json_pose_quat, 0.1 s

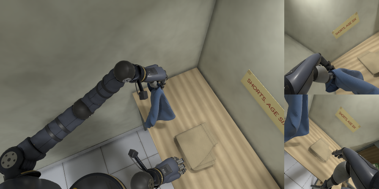R 578 -94 1079, 0 0 -100, 100 0 0, 96, tips 15 -12 123, 21 106 124, 4 106 125, -13 107 122, -28 104 102. L 724 184 1208, 11 -1 -99, -99 9 -11, 0, tips 14 -38 125, 22 -51 126, 6 -52 126, -13 -47 122, -27 -49 109. Base. Camera 512 -156 1916, 16 43 -89, 86 -50 -9
{"right": {"position": [0.578, -0.094, 1.079], "rotation": [0.001, -0.707, -0.707, 0.001], "gripper": 0.096, "thumb": [0.015, -0.012, 0.123], "index": [0.021, 0.106, 0.124], "middle": [0.004, 0.106, 0.125], "ring": [-0.013, 0.107, 0.122], "little": [-0.028, 0.104, 0.102]}, "left": {"position": [0.724, 0.184, 1.208], "rotation": [0.035, -0.674, 0.736, -0.040], "gripper": 0.000, "thumb": [0.014, -0.038, 0.125], "index": [0.022, -0.051, 0.126], "middle": [0.006, -0.052, 0.126], "ring": [-0.013, -0.047, 0.122], "little": [-0.027, -0.049, 0.109]}, "base": [0.000, 0.000, 0.000]}

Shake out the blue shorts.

{"right": {"position": [0.575, -0.093, 1.081], "rotation": [0.000, -0.707, -0.707, 0.000]}, "left": {"position": [0.697, 0.185, 1.267], "rotation": [0.096, -0.668, 0.730, -0.110], "thumb": [0.020, -0.077, 0.105], "index": [0.019, -0.028, 0.115], "middle": [0.005, -0.039, 0.120], "ring": [-0.012, -0.047, 0.121], "little": [-0.027, -0.050, 0.109]}}
